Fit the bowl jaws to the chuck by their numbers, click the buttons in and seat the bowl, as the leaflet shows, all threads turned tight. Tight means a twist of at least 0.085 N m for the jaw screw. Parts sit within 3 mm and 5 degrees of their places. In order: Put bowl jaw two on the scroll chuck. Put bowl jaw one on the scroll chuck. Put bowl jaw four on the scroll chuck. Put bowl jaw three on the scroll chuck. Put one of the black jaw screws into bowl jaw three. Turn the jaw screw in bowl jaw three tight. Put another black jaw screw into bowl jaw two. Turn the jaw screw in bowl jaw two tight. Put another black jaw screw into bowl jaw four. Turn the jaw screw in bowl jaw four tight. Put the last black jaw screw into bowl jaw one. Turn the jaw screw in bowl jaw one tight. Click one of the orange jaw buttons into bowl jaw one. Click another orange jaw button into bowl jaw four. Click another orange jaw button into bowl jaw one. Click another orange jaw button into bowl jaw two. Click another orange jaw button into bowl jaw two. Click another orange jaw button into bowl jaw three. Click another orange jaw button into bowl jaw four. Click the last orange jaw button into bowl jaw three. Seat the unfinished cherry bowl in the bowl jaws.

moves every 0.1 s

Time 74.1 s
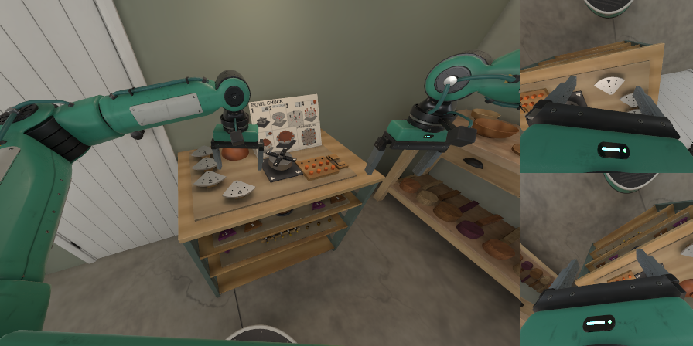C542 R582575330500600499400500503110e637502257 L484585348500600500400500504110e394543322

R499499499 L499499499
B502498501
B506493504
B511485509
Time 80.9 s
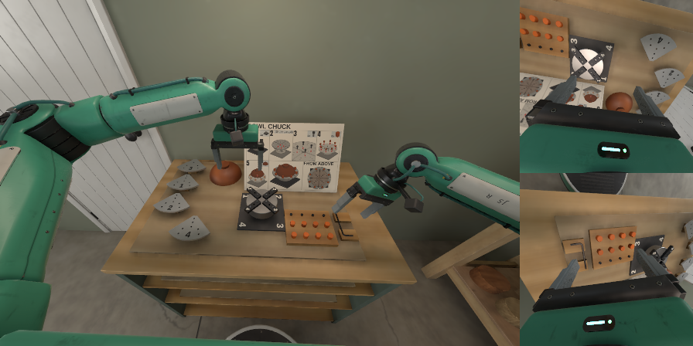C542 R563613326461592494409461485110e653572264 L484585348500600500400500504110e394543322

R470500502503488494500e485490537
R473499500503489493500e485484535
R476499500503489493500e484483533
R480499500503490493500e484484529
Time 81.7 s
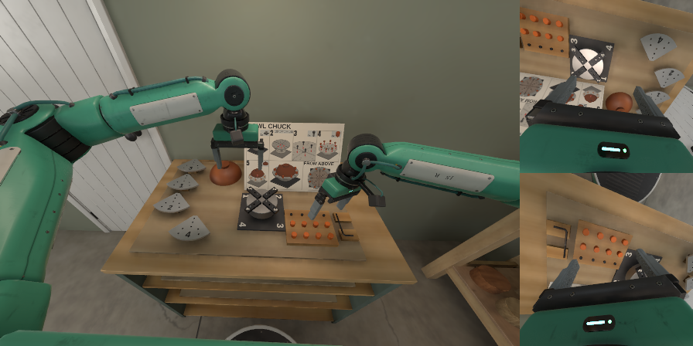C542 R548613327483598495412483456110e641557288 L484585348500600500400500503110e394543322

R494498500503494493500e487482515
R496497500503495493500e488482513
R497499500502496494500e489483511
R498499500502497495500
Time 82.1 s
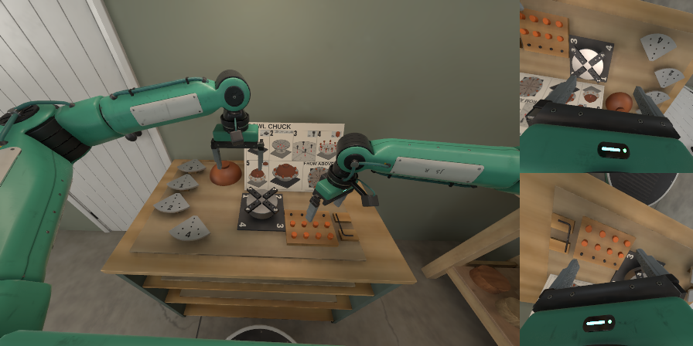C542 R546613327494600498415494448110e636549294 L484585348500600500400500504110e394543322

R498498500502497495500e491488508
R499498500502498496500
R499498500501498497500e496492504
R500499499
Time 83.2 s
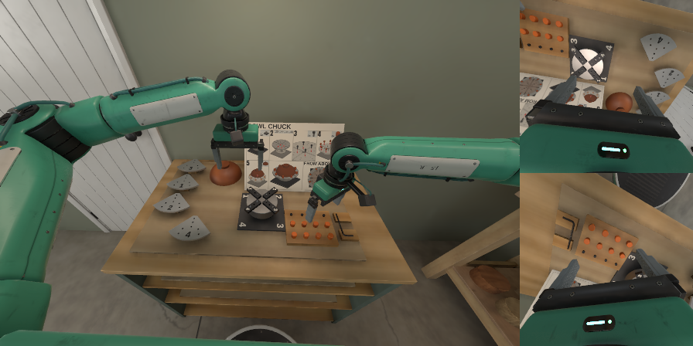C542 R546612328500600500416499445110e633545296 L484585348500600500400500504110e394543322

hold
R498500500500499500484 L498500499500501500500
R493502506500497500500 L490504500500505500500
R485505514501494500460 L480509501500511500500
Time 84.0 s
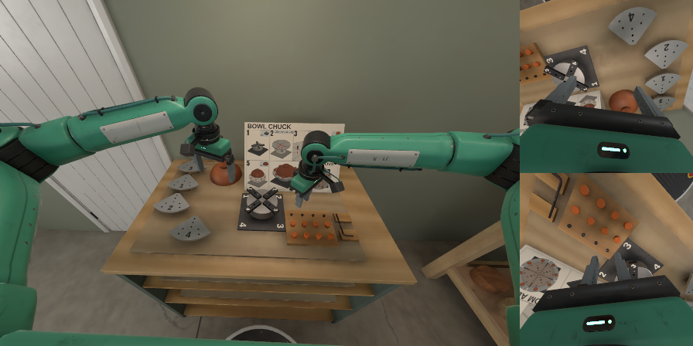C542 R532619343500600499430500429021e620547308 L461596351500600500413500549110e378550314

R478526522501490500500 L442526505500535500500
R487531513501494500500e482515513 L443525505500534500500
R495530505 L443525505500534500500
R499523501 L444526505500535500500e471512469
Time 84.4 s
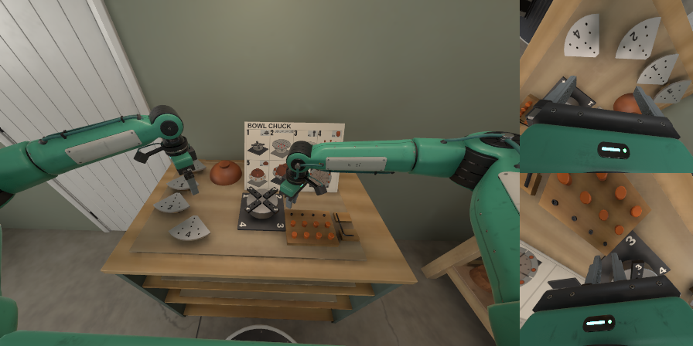C542 R527632348501600500436500423020e611553315 L436607354501600500448501585110e362558300

R501513499 L443526505500535500500e475508470
L444527505500534500500e479507472
L450529505500530501500
L460530504500525501500
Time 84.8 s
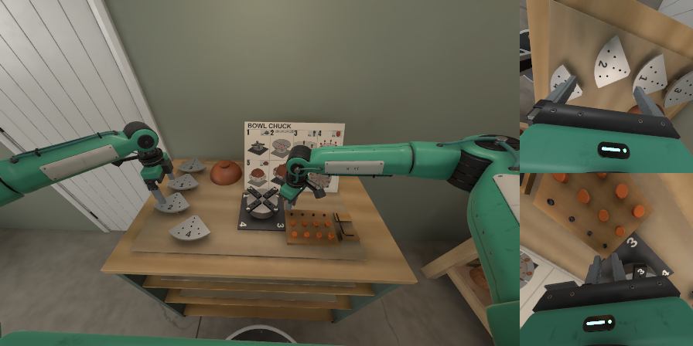C542 R527634348501600500436500424020e611555315 L413620357500600499493501600110e352562287

L477528502501515500500
L493523500
L500513499500501501500
hold
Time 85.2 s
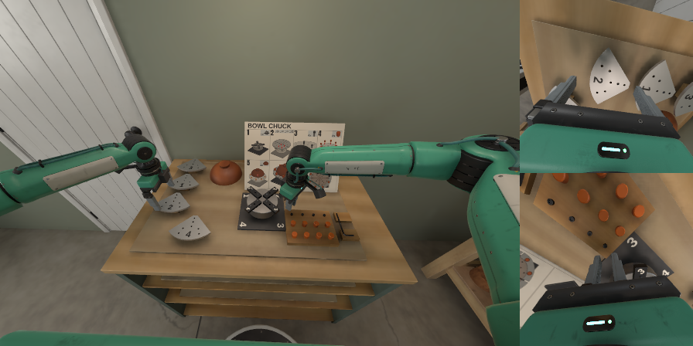C542 R527634348500600500436500424020e611555315 L408629357500600499502501600110e350565284

L501499499
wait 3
R502500499 L502498499
L503497498
R502499499
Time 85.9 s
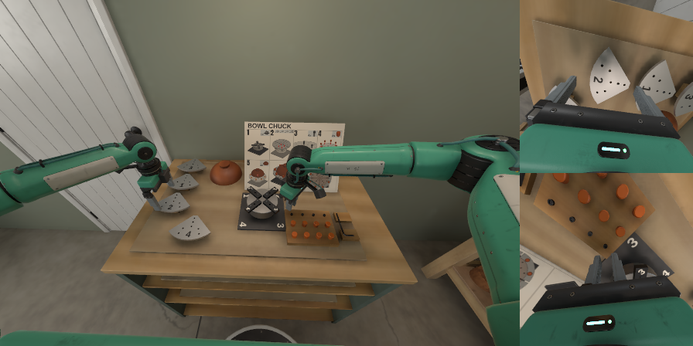C542 R527634348500600500436500424020e611555315 L409628357500600499502501600110e350565284

hold
hold
hold
R502506498 L504506503500501500500
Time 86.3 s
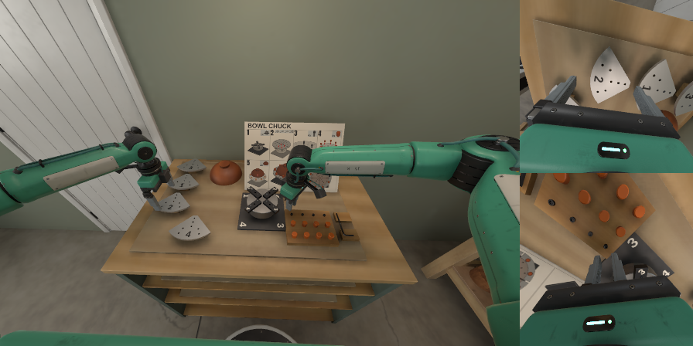C542 R527634348500600500436500424020e611555315 L409628357500600499502501600110e350565284

R504513497 L507514507
R505518496 L507520507500502500500
R505518496 L505521504
R504516496 L503520501
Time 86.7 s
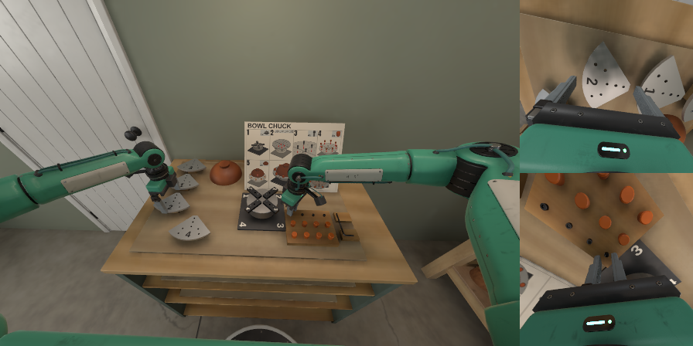C542 R529641347500600500436500424020e612559315 L411637360500600499504501600110e353568287

R502512497 L501515499501500500476
R501507498 L500508498
L500502499
hold
hold
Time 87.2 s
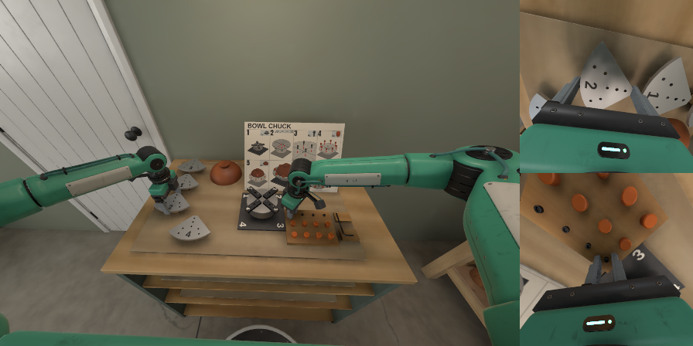C542 R529644347500600500436500424020e612561315 L411640360500600500504500600095e353570288

R500500500500500500480
hold
hold
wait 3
R501495499 L501490499
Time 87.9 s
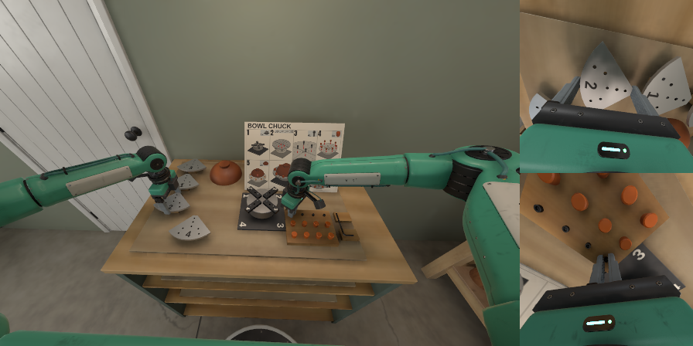C542 R529644347500600500435500424008e612561315 L411640360500600500504500600095e353570288

R501491499 L501479499e500492501
R501489499 L501464499500499500500e499487500
R501488498 L505457499500497500500e501486503
R502483498 L523461500500486500500e509490514
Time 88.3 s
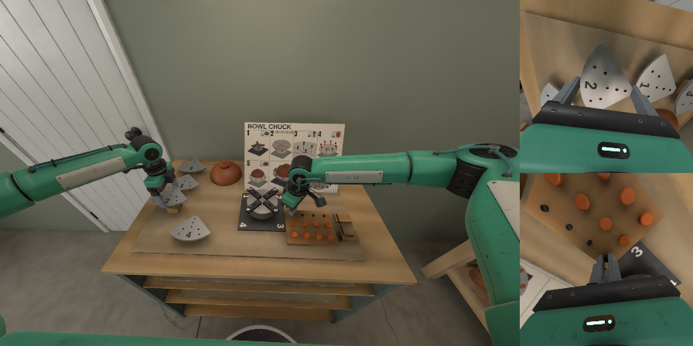C542 R529641347500600500436500424008e613559314 L412629360500600500502500600095e352566287

R506479498 L541472502500474500500e518492526
R521482498 L550484504500467501500
R538489497e529493480 L551493504500466501500
R549494497e535494474 L552496503500466500500
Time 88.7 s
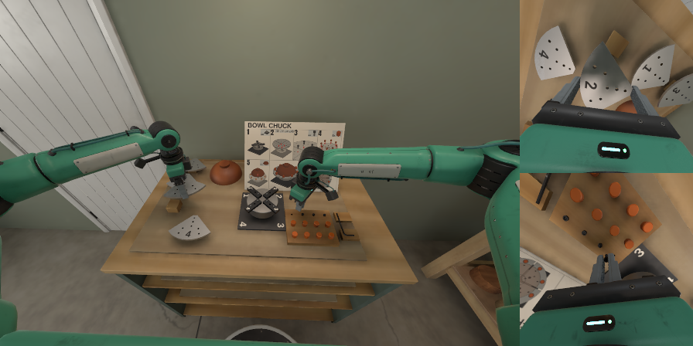C542 R538634346500600500435500424008e620555309 L431621362500600500458500591095e361563299

R551498496e534499472 L551498502500466500500
R551500496e533501470 L551499502500465500500
R548500496e530500470 L551499503501465500500
R538499497e521498477 L551498504501465500500
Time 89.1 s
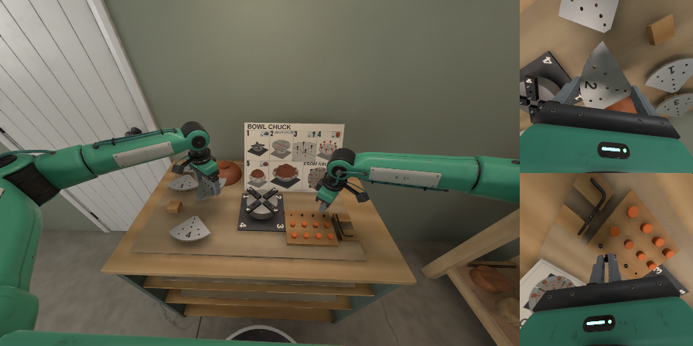C542 R558634345500600500436500424008e635555296 L453621363500600500419500559095e374564312

R526499497e513493485 L550498503501465500500
R513499498e504492494 L549499503501466499500e539508523
L549499503501466499500e541509522
L549500503500465499500e543504521
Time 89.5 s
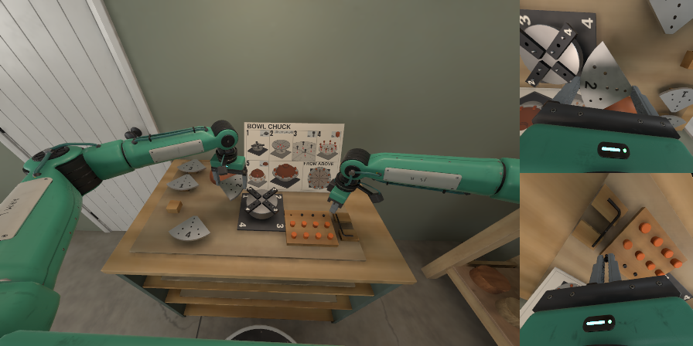C542 R566634345500600500435500424008e638552292 L475621365500600500401500511095e391566322

L550498504500465500500
R500499499 L550498503501466500500
R500498499 L549498503501466500500
L547499502501466500500
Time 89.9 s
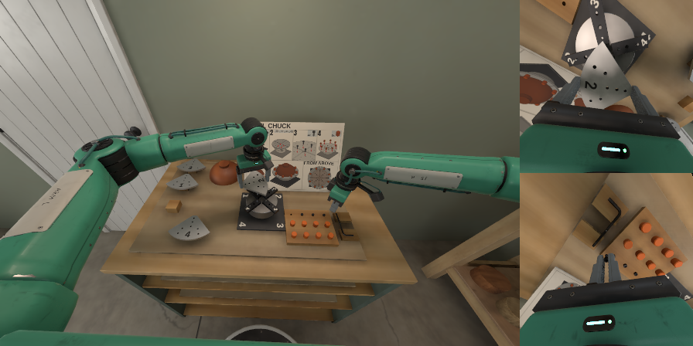C542 R566633345500600500435500424008e638552291 L496620367500600500408500460095e410565329

L543499502501470499500
L532500501501478499500
L520502501500486499500e522499503
L508501500500493500500e511499501
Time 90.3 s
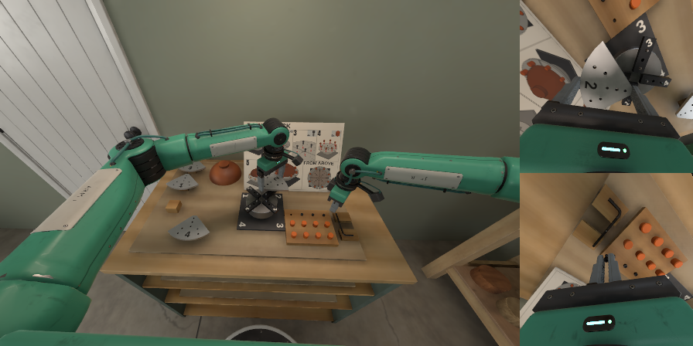C542 R565633345500600500435500424008e637552291 L511621367500600500427500432095e423566332

hold
hold
hold
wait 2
L498499499
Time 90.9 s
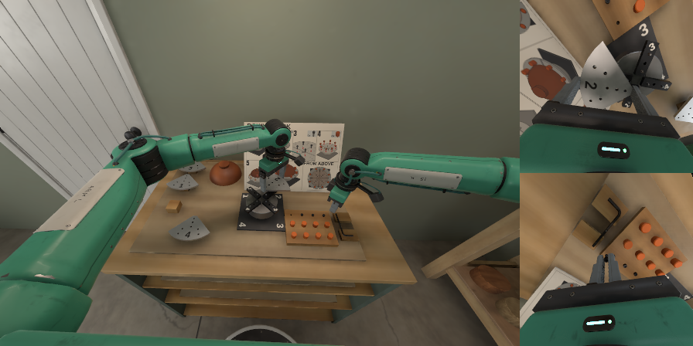C542 R565633345500600500435500424008e637552292 L511622368500600500428500430095e424566332

R498499499 L497499499
hold
hold
hold
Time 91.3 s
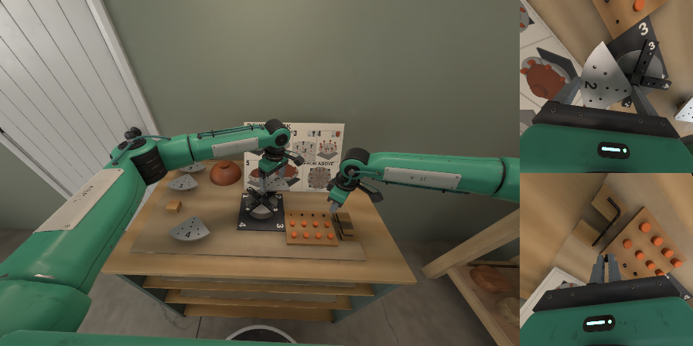C542 R565634345500600500435500424008e637552292 L511622368500600500428500430095e424567332

L500502494
L502505489500501499500
L501508491500502499500
L500508494
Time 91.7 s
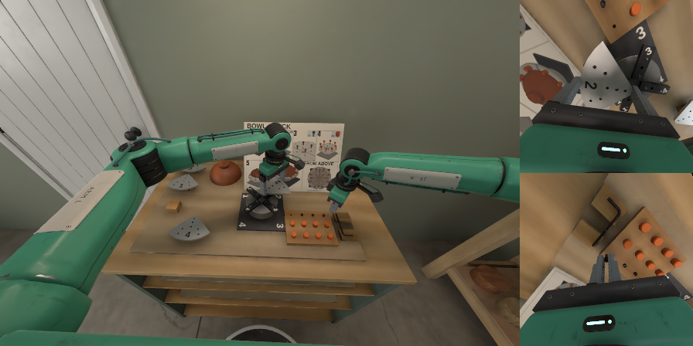C542 R565634345500600500435500424008e637552292 L512624365500600500427500431095e423568332

L499508497
L499506498
L499504499
L499503499
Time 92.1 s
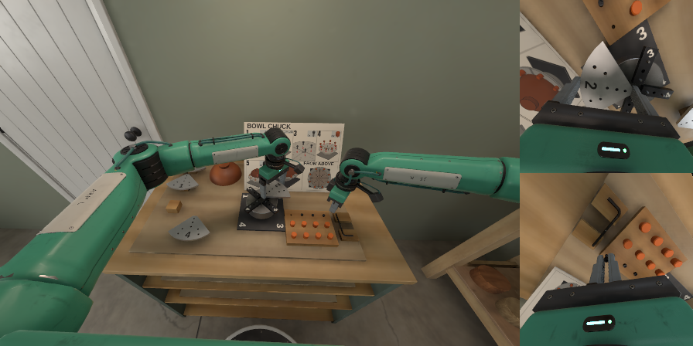C542 R565634345500600500435500424008e637552292 L512628364500600500427500432095e423570331

L499502499
hold
hold
L499501499500500501510
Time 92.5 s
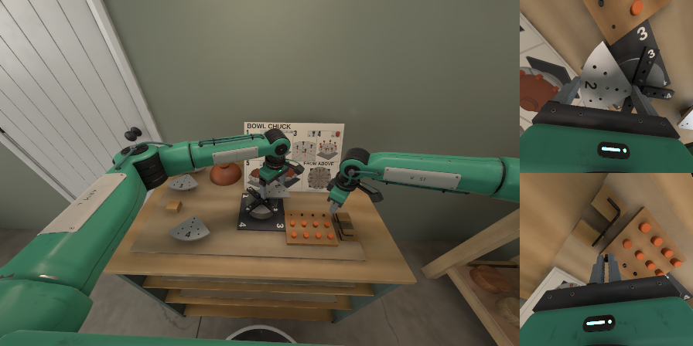C542 R565634345500600500435500424008e637552292 L512628365501600500427501431095e423571332

L499501499500500501509
hold
hold
L499497499
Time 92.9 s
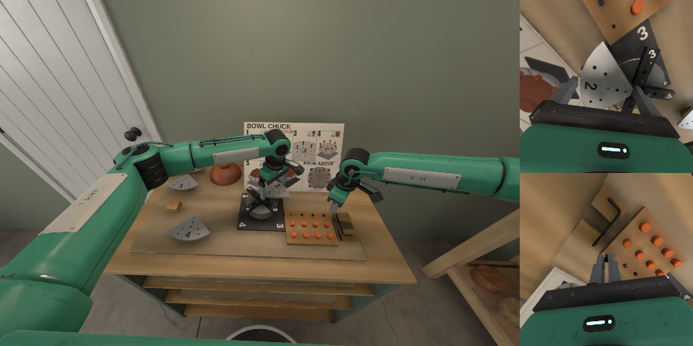C542 R565634345500600500435500424008e637552292 L512628364500600500427500431104e424571331

L499487499
L495479500500499500500
L475481504501495500500e480490498
L453489509500490500500e462493494
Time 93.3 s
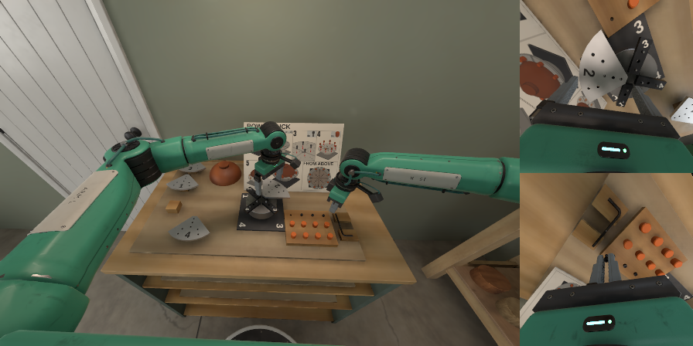C542 R565634345500600500435500424008e637552292 L505622366500600501431500428104e419568331

L440495513500487499500e455497491
L438498514500487499503e455501488
L438499514500486500500e457501486
R500499499 L439499513500486501500e459500484
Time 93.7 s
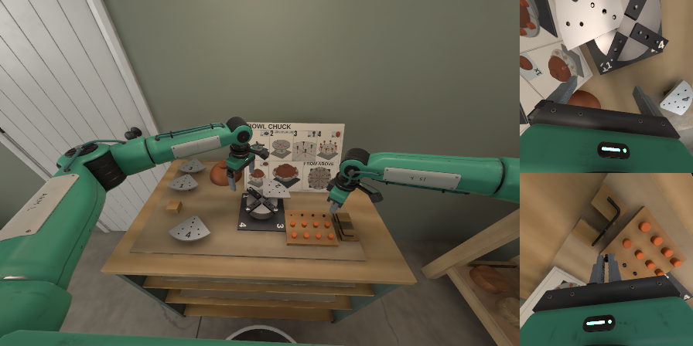C542 R565634345500600500435500424008e638552292 L479622373500600500447500415107e400567326

L438499513500487500500e461498483
L437498513500487500500
L437499513500486500500
L438499514500486500500
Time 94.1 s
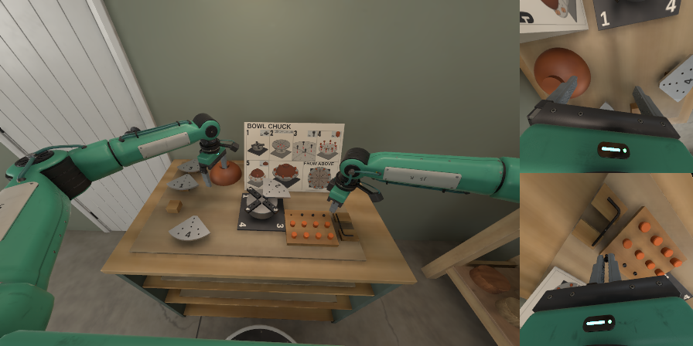C542 R565633345500600500435500424008e638552292 L452621379501600500465501406107e383566317

L439500514500486500500
L438500514500486501500e477499483
L439499513500487501500e481496486
L440499513500487500503e483498486
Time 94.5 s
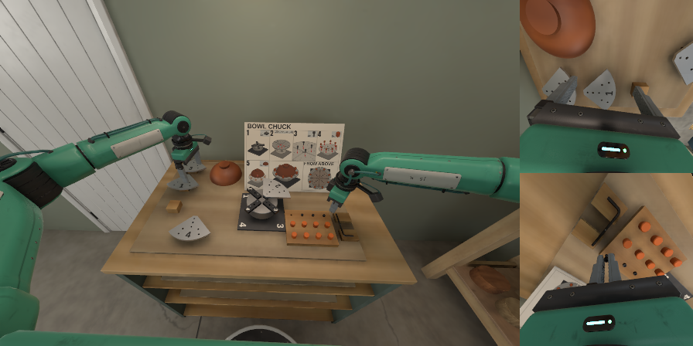C542 R565633345500600500435500424008e638552292 L426621386500600500485500401107e372565310

L445505512500488500500e487503488
L453512510500490500500e492505492
L472519505500494501500e498507498
L490520502
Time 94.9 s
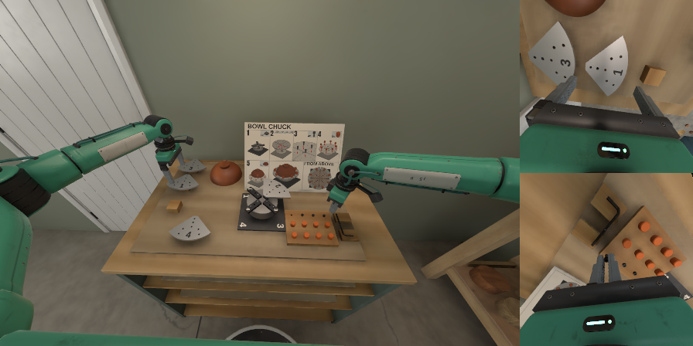C542 R565633345500600500435500424008e638552292 L409628389500600500497500400110e367567305

L500512500
L501503498501500500500
L501499498
hold
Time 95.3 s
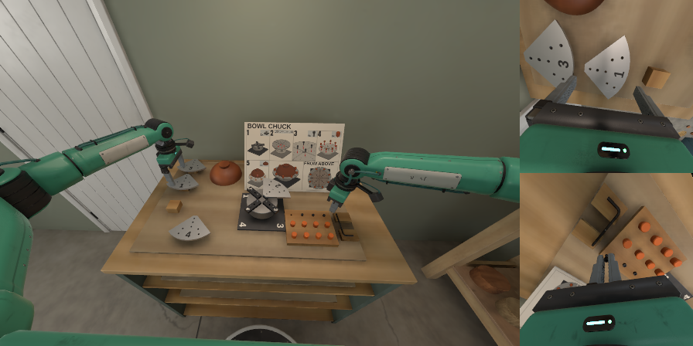C542 R565633345500600500435500424008e638552292 L409630389500600500497500400110e367568305

hold
hold
L501499499
L502499499
hold
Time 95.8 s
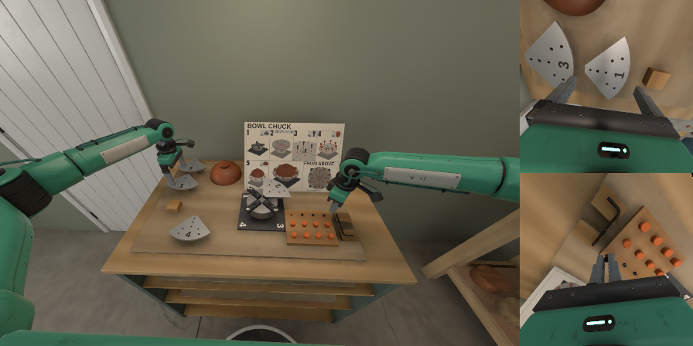C542 R565633345500600500435500424008e638552292 L410630390500600500497500400110e367569305

hold
hold
L505505500
L509512500500501500500
L508517500
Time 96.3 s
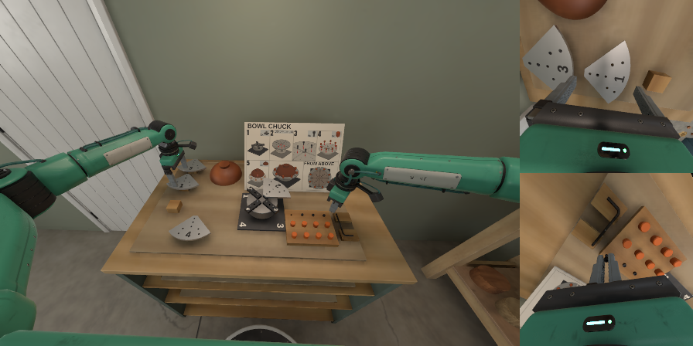C542 R565633345500600500435500424008e638552292 L411632390500600500497500400110e368570306

L504519500
L502518499
L501514498
L500507498
